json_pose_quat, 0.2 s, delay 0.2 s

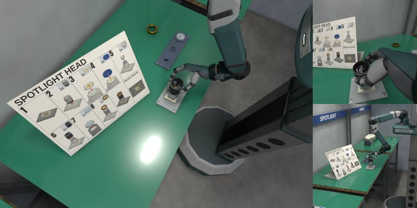R 388 141 111, 36 68 -64, 88 -47 0, 48, tips 16 15 124, 24 77 126, 6 78 125. Camera 345 534 757, 11 -39 -92, -89 -45 8
{"arm": {"position": [0.388, 0.141, 0.111], "rotation": [0.218, -0.778, -0.465, -0.363], "gripper": 0.048, "thumb": [0.016, 0.015, 0.124], "index": [0.024, 0.077, 0.126], "middle": [0.006, 0.078, 0.125]}}

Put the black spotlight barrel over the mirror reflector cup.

{"arm": {"position": [0.388, 0.142, 0.111], "rotation": [0.202, -0.782, -0.492, -0.324], "gripper": 0.053, "thumb": [0.016, 0.011, 0.124], "index": [0.024, 0.081, 0.126], "middle": [0.006, 0.081, 0.125]}}
